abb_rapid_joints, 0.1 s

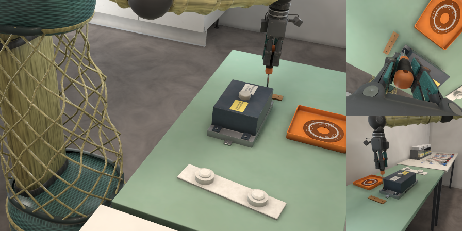R joints 85 14 85 77 -93 -82 -134, 830 93 1011, 0 1 -100, 29 -96 -1, 30. Torso joints 805. Camera 1088 -1362 1701, -32 78 -54, 92 40 3
MoveAbsJ [85.1,14.3,84.8,76.7,-92.9,-82.4,-134.0], vmax, fine, tool0;
g_MoveTo 30.5;
Set_torso [804.8];

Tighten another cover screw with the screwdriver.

MoveAbsJ [84.7,14.2,85.1,76.6,-93.4,-82.5,-111.5], vmax, fine, tool0;
g_MoveTo 21.1;
